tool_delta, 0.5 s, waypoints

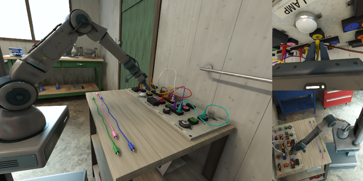R 108 254 830, 66 75 5, -9 1 100, 12. Base. Camera 318, 2 31 95, 100 -7 0

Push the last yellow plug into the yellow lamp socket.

R503501502499500501489 B500500500
